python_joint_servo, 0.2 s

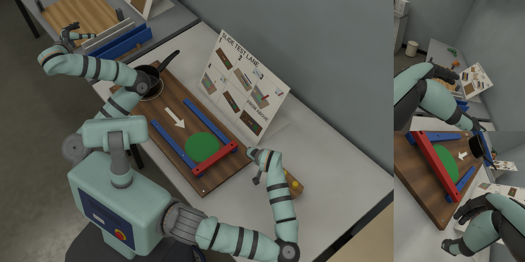R joints 34 76 -9 122 -111 78 126, 471 -262 929, 26 -7 -96, 31 95 1, 36, tips 13 15 104, 20 64 105, 5 64 105. L joints 124 11 43 124 40 164 128, 387 378 1354, 93 -17 -31, -16 -98 8, 81, tips 13 10 103, 18 -89 104, 3 -89 105. Torso joints 176. Base. Camera -210 -585 2259, 42 37 -83, 57 -82 -8
right.servo_j([0.596, 1.330, -0.164, 2.129, -1.945, 1.358, 2.192])
right.gripper.move(0.036)
right.move_thumb(0.013, 0.015, 0.104)
right.move_index(0.020, 0.064, 0.105)
right.move_middle(0.005, 0.064, 0.105)
left.servo_j([2.157, 0.188, 0.747, 2.168, 0.690, 2.857, 2.239])
left.gripper.move(0.081)
left.move_thumb(0.013, 0.010, 0.103)
left.move_index(0.018, -0.089, 0.104)
left.move_middle(0.003, -0.089, 0.105)
torso.move(0.176)
base.move(0.000, 0.000, 0.000)

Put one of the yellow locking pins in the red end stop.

right.servo_j([0.507, 1.393, -0.082, 1.964, -1.802, 1.361, 1.955])
left.servo_j([2.156, 0.188, 0.746, 2.168, 0.690, 2.857, 2.240])
